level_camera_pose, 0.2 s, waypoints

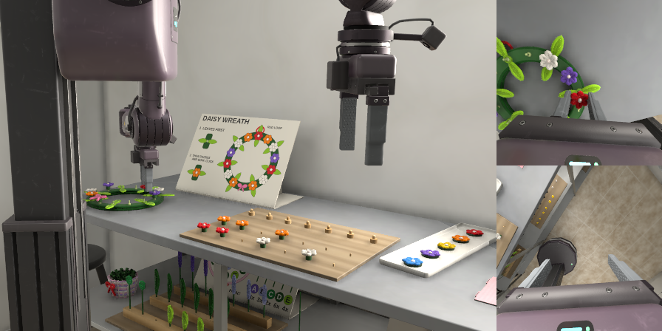R 149 103 686, 0 100 0, 9 0 -100, 110. L -312 367 1587, 0 100 0, 47 0 -88, 31. Base. Camera 434, 0 18 98, 100 -1 0
R537526422500600500509500400110 L422592647500600500547500412031 B500500500

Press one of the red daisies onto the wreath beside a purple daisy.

L422592647500600500547500412025
